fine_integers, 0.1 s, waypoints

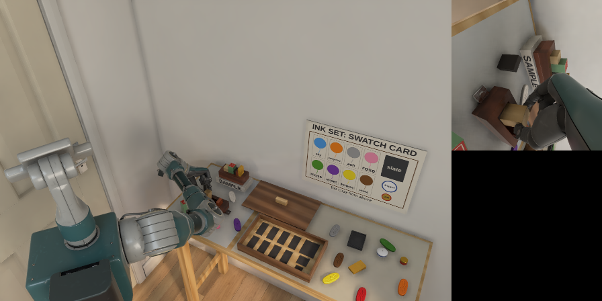R 538 -403 70, -57 -31 -76, 63 -76 -15, 15, tips 15 25 124, 15 65 125, 7 45 63, -10 43 56, -22 42 51. Base. Camera -611 -182 1177, 76 -21 -61, -31 -95 -6
53808,-40333,7036,26731,10415,-10428,1503,1501,2513,12402,1537,6529,12534,678,4503,6266,-1001,4340,5566,-2197,4207,5066,0,0,0

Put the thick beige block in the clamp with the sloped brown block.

53443,-39865,6250,26146,9517,-9477,15,1602,3573,12126,1699,5516,12207,682,4428,6346,-1013,4364,5554,-2159,4207,5058,88,-5,5
